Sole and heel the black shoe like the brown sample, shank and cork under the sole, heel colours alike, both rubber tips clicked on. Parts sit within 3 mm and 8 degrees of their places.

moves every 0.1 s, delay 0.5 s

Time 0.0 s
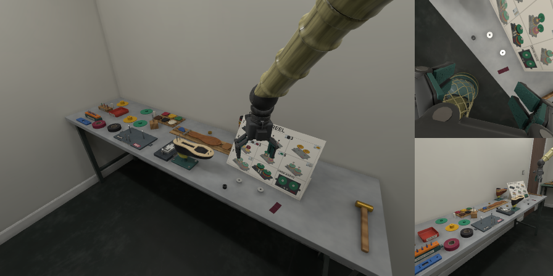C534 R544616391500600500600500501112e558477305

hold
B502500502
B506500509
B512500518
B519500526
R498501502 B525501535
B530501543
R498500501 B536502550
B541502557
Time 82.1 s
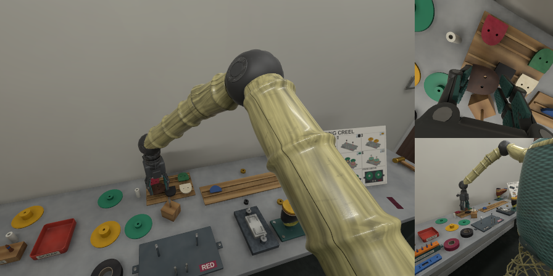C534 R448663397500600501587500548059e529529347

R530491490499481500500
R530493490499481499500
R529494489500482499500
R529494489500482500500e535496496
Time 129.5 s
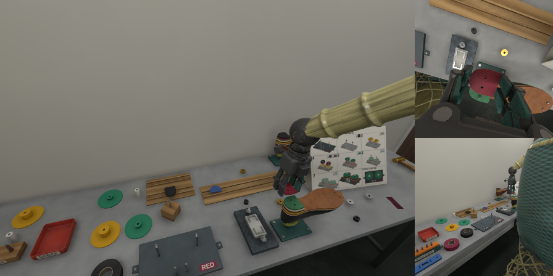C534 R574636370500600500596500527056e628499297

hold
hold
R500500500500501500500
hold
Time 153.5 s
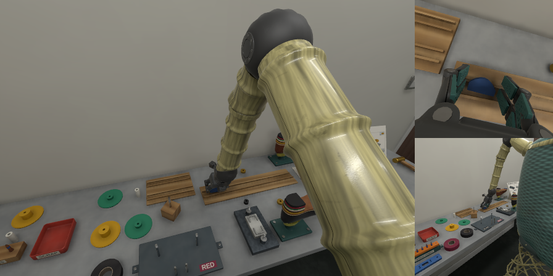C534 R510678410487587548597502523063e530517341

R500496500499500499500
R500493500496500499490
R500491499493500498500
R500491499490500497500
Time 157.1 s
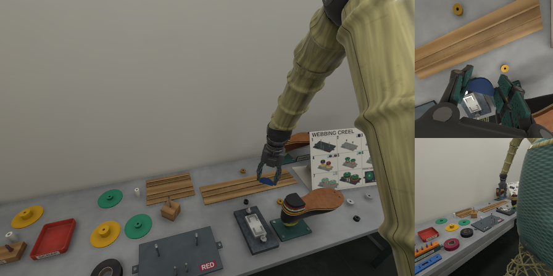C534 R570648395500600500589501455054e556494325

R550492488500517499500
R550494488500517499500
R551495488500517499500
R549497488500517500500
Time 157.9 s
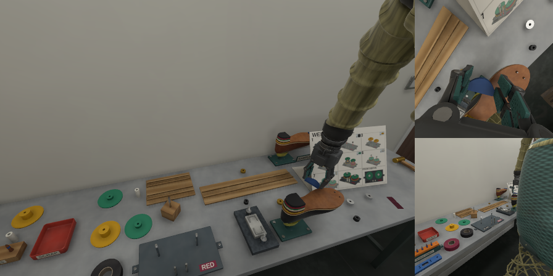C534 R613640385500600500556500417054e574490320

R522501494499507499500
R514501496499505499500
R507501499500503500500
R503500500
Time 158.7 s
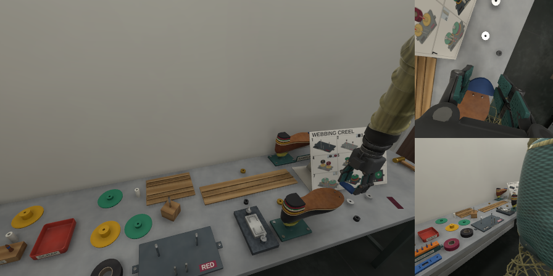C534 R640641378500600500528500404054e586494320

hold
hold
hold
hold
hold
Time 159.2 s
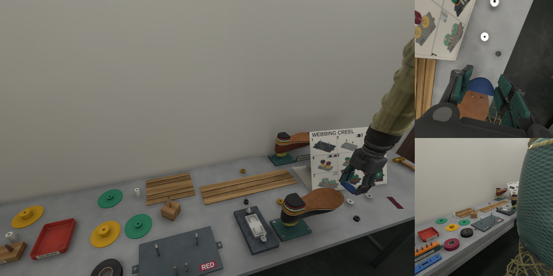C534 R640641378500600500528500404054e586494320

hold
R499499500
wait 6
R496500499
R493501498
R488502497
R484503495500501500500
R482505494
R483506495
R487506496
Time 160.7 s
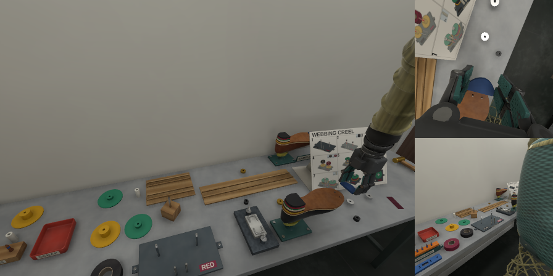C534 R639641378500600500528500404054e585494320

R492507497
R496509499
R498510499
R499509500
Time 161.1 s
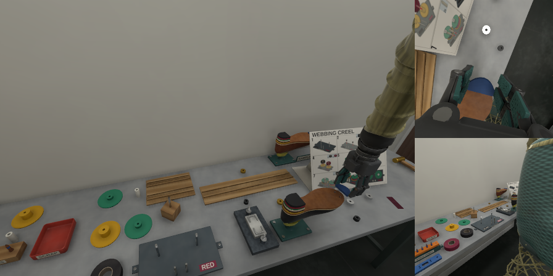C534 R633643376500600500527500404054e582493320

R499512500
R499513500
R499514500
hold
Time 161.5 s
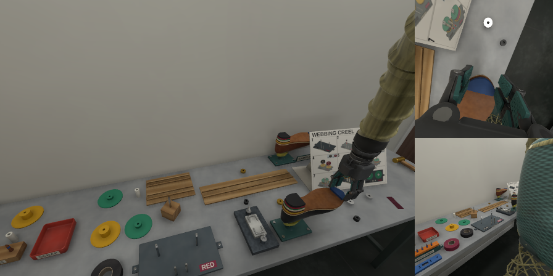C534 R630646375500600500527500404056e582494321

hold
hold
hold
hold
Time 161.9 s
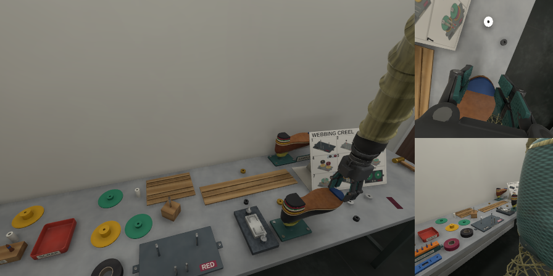C534 R630647376499600500527500404057e583494322

R499510500
R499506500
R499502500
R499499500
R499498500
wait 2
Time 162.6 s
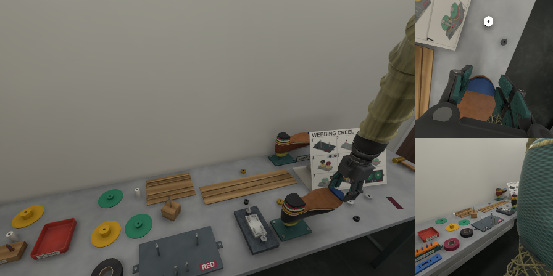C534 R630646376499600500527500404057e583494322

hold
hold
R499498500500500499510
R499498500500500499508
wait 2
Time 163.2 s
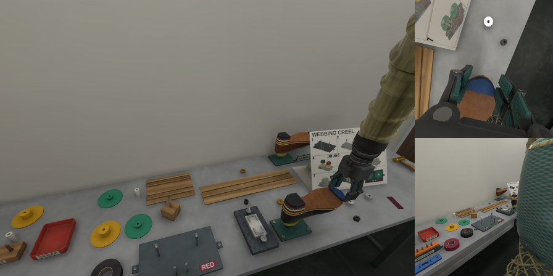C534 R630646375499600500527500404057e582494321

hold
hold
hold
R499496500
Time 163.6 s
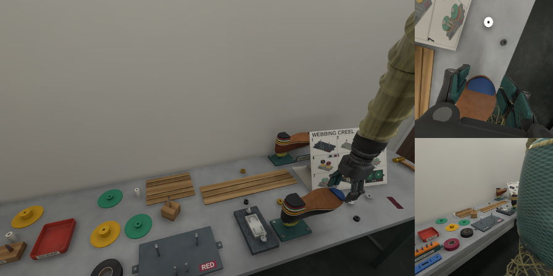C534 R630646375500600500527500404065e581493321

R499492499500500500507
R500483497
R500475494500500500519
R500466489
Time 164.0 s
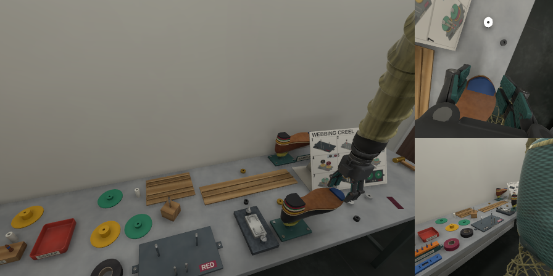C534 R630646375500600500527500404065e581493321

R499459484500500500523e484475476
R499459483e484476475
R500464484500500500512
R500475489
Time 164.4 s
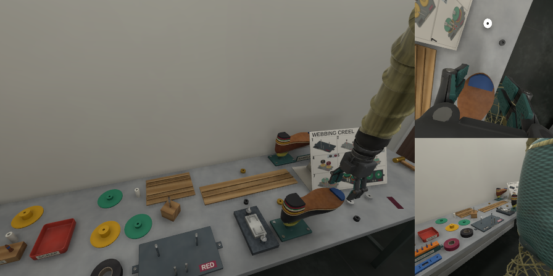C534 R630639374500600500527500404083e579489317

R500485492
R500494497
hold
hold
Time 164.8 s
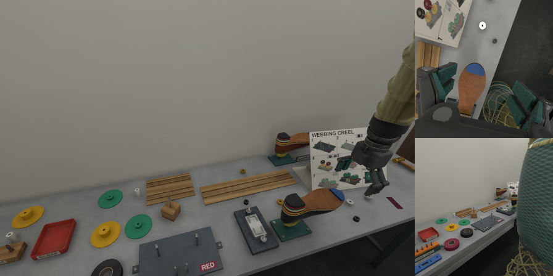C534 R630623367500600501527501404112e573479306

hold
hold
R499499499
hold
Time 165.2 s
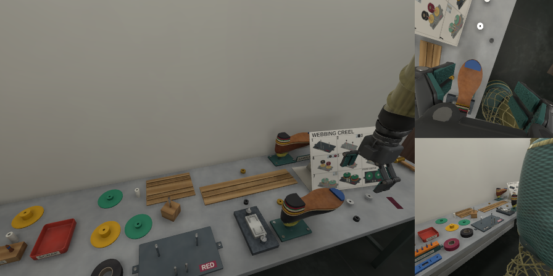C534 R630619365500600501527501404112e572477303

hold
hold
hold
hold
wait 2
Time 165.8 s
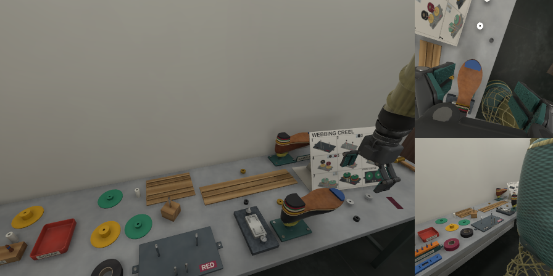C534 R630619365500600500527500404112e572477303

hold
hold
hold
hold
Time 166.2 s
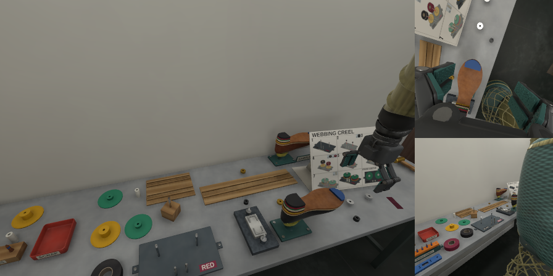C534 R630619365500600500527500404112e572477303

hold
hold
hold
hold
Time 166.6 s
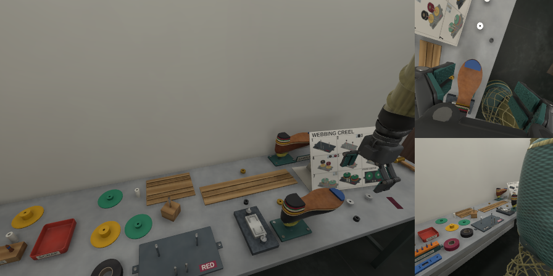C534 R630619365500600500527500404112e572477303

done
